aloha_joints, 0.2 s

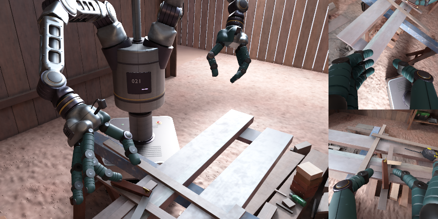R joints 11 70 10 51 32 38 -5, 1056 -54 855, 47 64 -61, 83 -55 6, 67, tips 0 -49 232, 37 162 208, 0 46 235, -37 163 207. L joints -7 7 -50 134 64 29 -20, 538 413 958, 55 -26 -79, -21 -96 18, 66, tips 0 49 232, 37 -46 235, 0 -46 234, -37 -46 234. Torso joints 21. Camera 1734 5 1393, -89 9 -45, 10 100 0
[-0.120, 0.120, -0.865, 2.332, 1.112, 0.505, -0.351, 0.33, 0.000, 0.049, 0.232, 0.037, -0.046, 0.235, 0.000, -0.046, 0.234, -0.037, -0.046, 0.234, 0.196, 1.218, 0.172, 0.890, 0.554, 0.663, -0.095, 0.33, 0.000, -0.049, 0.232, 0.037, 0.162, 0.208, 0.000, 0.046, 0.235, -0.037, 0.163, 0.207, 0.021]

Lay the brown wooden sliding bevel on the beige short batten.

[-0.120, 0.118, -0.865, 2.333, 1.113, 0.501, -0.352, 0.33, 0.000, 0.048, 0.232, 0.037, -0.047, 0.234, 0.000, -0.047, 0.235, -0.037, -0.046, 0.234, 0.232, 1.095, 0.199, 1.070, 0.565, 0.627, -0.131, 0.33, 0.000, -0.050, 0.232, 0.037, 0.164, 0.206, 0.000, 0.046, 0.235, -0.037, 0.163, 0.207, 0.021]
